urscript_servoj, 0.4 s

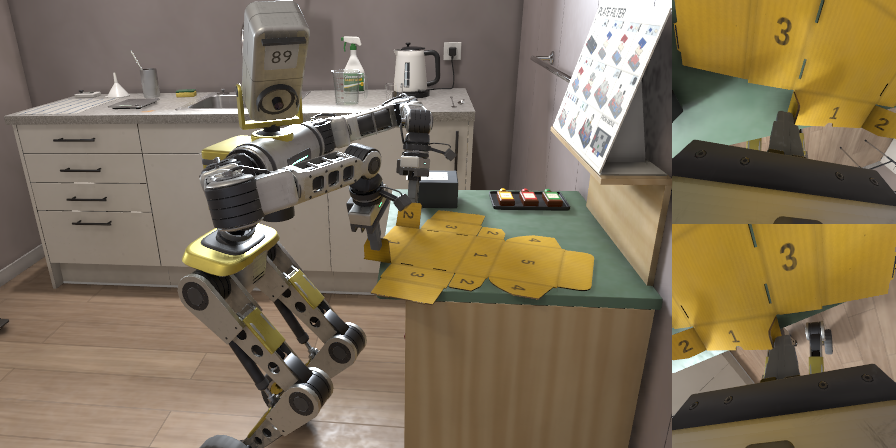R joints 108 54 -96 124 -72 74 -111, 354 -125 855, 2 29 -96, 1 -96 -29, 0. L joints 102 56 -90 125 -74 78 -111, 354 137 854, 2 -29 -96, 0 -96 29, 0. Torso joints 236. Base. Camera 757 -1172 1348, -40 84 -37, 91 41 -4
servoj([1.8773, 0.9342, -1.6798, 2.1659, -1.2557, 1.2983, -1.9329]) # right
rq_move(255) # right
servoj([1.7741, 0.9786, -1.5626, 2.1738, -1.2883, 1.3699, -1.9368]) # left
rq_move(255) # left
set_torso([0.236])
set_base([0.000, 0.000, 0.0000])

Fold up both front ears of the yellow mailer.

servoj([1.8511, 0.7577, -1.6927, 2.1357, -1.3196, 1.2641, -1.7914]) # right
servoj([1.7520, 0.8015, -1.5827, 2.1470, -1.3624, 1.3431, -1.7925]) # left
set_base([0.000, 0.000, -0.0002])
